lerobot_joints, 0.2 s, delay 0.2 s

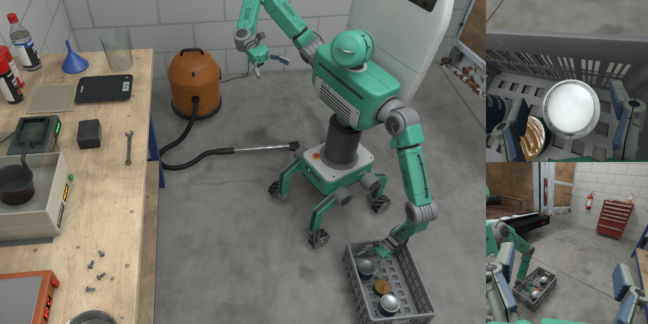R joints 153 42 41 116 47 -44 80, 397 -67 1029, -5 99 -9, 99 4 -10, 116. L joints 12 47 63 69 -64 63 160, 153 465 136, 74 -2 -67, -4 -100 -1, 102. Torso joints 16. Base. Camera 1203 1042 1998, -35 -58 -74, -86 51 0
{"right_j1.pos": 153.2, "right_j2.pos": 41.8, "right_j3.pos": 41.0, "right_j4.pos": 115.6, "right_j5.pos": 47.1, "right_j6.pos": -44.3, "right_j7.pos": 80.5, "right_grip.pos": 100, "left_j1.pos": 12.4, "left_j2.pos": 47.5, "left_j3.pos": 62.5, "left_j4.pos": 68.5, "left_j5.pos": -63.7, "left_j6.pos": 63.3, "left_j7.pos": 160.0, "left_grip.pos": 88, "t1.pos": 16.4, "forward.pos": 0.0, "left.pos": 0.0, "turn_left.pos": 0.0}

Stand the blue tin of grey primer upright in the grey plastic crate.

{"right_j1.pos": 153.3, "right_j2.pos": 41.8, "right_j3.pos": 41.0, "right_j4.pos": 115.6, "right_j5.pos": 47.1, "right_j6.pos": -44.3, "right_j7.pos": 80.5, "right_grip.pos": 100, "left_j1.pos": 16.5, "left_j2.pos": 62.0, "left_j3.pos": 62.1, "left_j4.pos": 94.3, "left_j5.pos": -64.0, "left_j6.pos": 66.7, "left_j7.pos": 147.4, "left_grip.pos": 100, "t1.pos": 16.1, "forward.pos": 0.0, "left.pos": -0.2, "turn_left.pos": 0.0}
